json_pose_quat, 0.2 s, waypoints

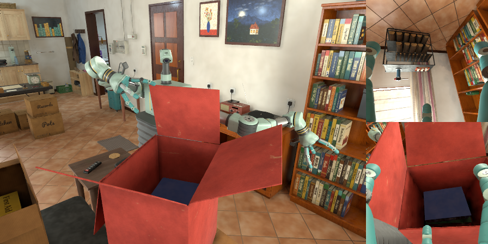R 397 324 1405, -46 74 -49, 81 13 -57, 142, tips 0 -82 147, 71 41 147, -71 41 147. L -349 820 1048, -27 55 -79, -74 -65 -20, 142, tips 0 82 147, 71 -41 147, -71 -41 146. Camera 927 1199 1672, -61 -70 -35, -75 66 -1
{"right": {"position": [0.397, 0.324, 1.405], "rotation": [0.497, -0.655, -0.564, -0.076], "gripper": 0.142, "thumb": [0.000, -0.082, 0.147], "index": [0.071, 0.041, 0.147], "middle": [-0.071, 0.041, 0.147]}, "left": {"position": [-0.349, 0.820, 1.048], "rotation": [0.214, -0.874, 0.363, 0.242], "gripper": 0.142, "thumb": [0.000, 0.082, 0.147], "index": [0.071, -0.041, 0.147], "middle": [-0.071, -0.041, 0.146]}}

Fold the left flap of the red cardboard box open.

{"right": {"position": [0.397, 0.323, 1.376]}, "left": {"position": [-0.349, 0.820, 1.019], "middle": [-0.071, -0.042, 0.146]}}
